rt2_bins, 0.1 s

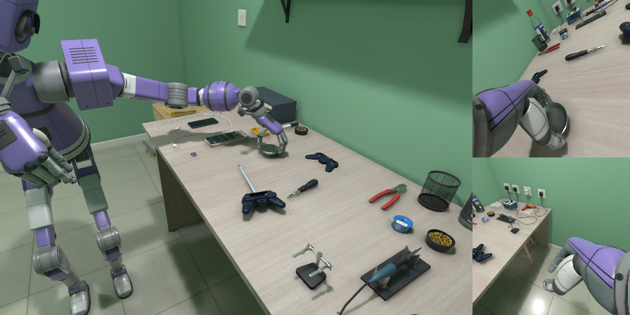R 541 96 261, -25 44 -87, 97 9 -23, 8, tips 15 31 124, 15 63 125, 6 44 75, -10 40 66. L 307 755 34, 0 0 -100, -79 -62 0, 65, tips 15 -6 124, 21 -86 125, 4 -86 125, -12 -82 122. Camera 1074 158 550, -75 43 -50, 49 87 1

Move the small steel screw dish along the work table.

0 128 128 128 128 128 128 235 128 128 128 128 128 128 128 128 128 128 128 128 128 128 131 128 128 128 120 128 129 128 128 128 128 128 127 128 128 128 128
